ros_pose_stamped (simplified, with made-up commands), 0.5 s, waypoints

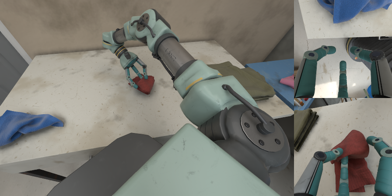R 448 -360 842, -81 -17 -56, 37 59 -71, 44, tips 0 -9 146, 58 34 147, -10 11 147. L 491 297 897, 0 -25 -97, -1 -97 25, 39, tips 0 28 146, 24 -14 147, -24 -14 146. Base. Head -42 50. Camera 84 -51 1260, 47 -43 -77, -67 -74 0
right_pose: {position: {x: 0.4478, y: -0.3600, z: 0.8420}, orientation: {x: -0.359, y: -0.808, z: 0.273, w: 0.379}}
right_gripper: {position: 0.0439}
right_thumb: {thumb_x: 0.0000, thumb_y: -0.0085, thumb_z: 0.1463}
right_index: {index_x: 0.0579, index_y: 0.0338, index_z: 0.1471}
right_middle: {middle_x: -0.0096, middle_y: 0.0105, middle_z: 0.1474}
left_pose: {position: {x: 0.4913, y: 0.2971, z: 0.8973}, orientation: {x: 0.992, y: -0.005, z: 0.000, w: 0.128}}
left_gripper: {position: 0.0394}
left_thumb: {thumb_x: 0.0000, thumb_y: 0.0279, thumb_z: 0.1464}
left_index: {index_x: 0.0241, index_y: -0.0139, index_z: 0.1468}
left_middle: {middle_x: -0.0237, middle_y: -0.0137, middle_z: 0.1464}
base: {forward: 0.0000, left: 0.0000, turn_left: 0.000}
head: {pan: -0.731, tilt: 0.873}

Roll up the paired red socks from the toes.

right_pose: {position: {x: 0.4693, y: -0.3569, z: 0.8370}, orientation: {x: -0.376, y: -0.813, z: 0.255, w: 0.364}}
right_gripper: {position: 0.0292}
right_thumb: {thumb_x: 0.0000, thumb_y: -0.0012, thumb_z: 0.1432}
right_index: {index_x: 0.0582, index_y: 0.0340, index_z: 0.1470}
right_middle: {middle_x: -0.0007, middle_y: 0.0004, middle_z: 0.1416}
left_pose: {position: {x: 0.4911, y: 0.2966, z: 0.8972}, orientation: {x: 0.992, y: -0.005, z: 0.000, w: 0.129}}
left_gripper: {position: 0.0401}
left_thumb: {thumb_x: 0.0000, thumb_y: 0.0278, thumb_z: 0.1468}
left_index: {index_x: 0.0245, index_y: -0.0145, index_z: 0.1466}
left_middle: {middle_x: -0.0238, middle_y: -0.0136, middle_z: 0.1463}
base: {forward: 0.0000, left: 0.0001, turn_left: 0.000}
